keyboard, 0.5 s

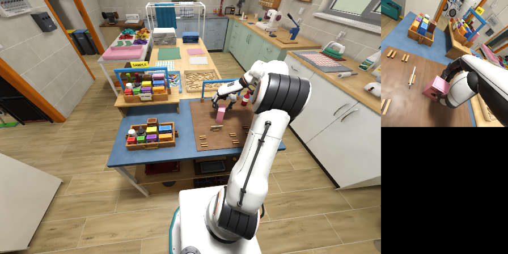R 211 563 645, -2 100 0, -96 -1 27, 47, tips 22 32 176, 34 100 178, 9 101 178, -14 57 93, -30 56 84. Base. Camera 686, 0 76 65, 100 0 0

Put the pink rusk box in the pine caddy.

> x20 thumb 0 6 -1 index -1 -2 0 middle 0 -5 -1 ring 0 0 -1 little 1 0 -1
